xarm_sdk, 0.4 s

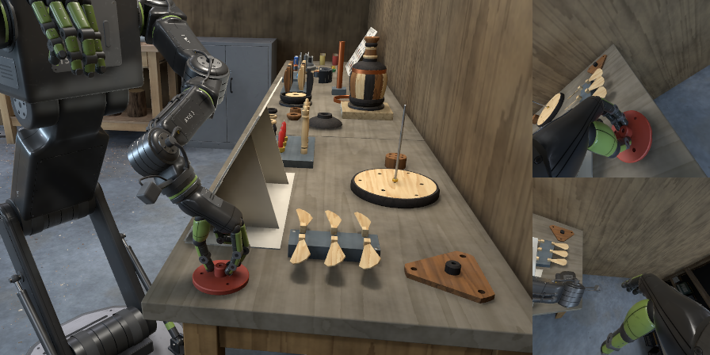R 448 -205 375, 0 0 -100, 100 0 0, 96, tips 15 -12 123, 21 106 124, 4 106 125, -13 107 122, -28 104 102. L 567 -52 28, -1 0 -100, -78 -63 0, 17, tips 15 -30 125, 24 -63 126, 6 -62 126, -10 -40 66, -21 -39 59. Base. Camera 1095 -523 464, -62 69 -36, 74 67 1
right.set_servo_cartesian([447.9, -204.9, 374.8, -179.9, -0.1, 89.9])
right.set_gripper_position(850)
right.move_thumb(14.9, -12.0, 123.1)
right.move_index(21.1, 105.7, 124.2)
right.move_middle(3.9, 106.3, 125.3)
right.move_ring(-12.5, 106.7, 121.6)
right.move_little(-28.1, 104.4, 102.2)
left.set_servo_cartesian([567.0, -51.9, 28.4, 179.9, 0.4, -51.3])
left.set_gripper_position(153)
left.move_thumb(15.3, -30.4, 124.9)
left.move_index(23.7, -63.2, 125.6)
left.move_middle(6.0, -62.2, 125.6)
left.move_ring(-9.9, -40.3, 65.7)
left.move_little(-21.1, -39.0, 59.4)
base.move(0.0, 0.0, 0.0)

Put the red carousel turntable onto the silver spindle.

left.set_servo_cartesian([567.0, -51.9, 28.4, 179.9, 0.4, -51.4])
left.set_gripper_position(4)
left.move_thumb(15.3, -37.7, 122.6)
left.move_index(23.2, -59.8, 124.5)
left.move_middle(6.0, -60.4, 123.9)
left.move_ring(-9.9, -40.3, 62.7)
left.move_little(-21.1, -39.0, 57.4)
base.move(0.2, 0.1, 0.0)
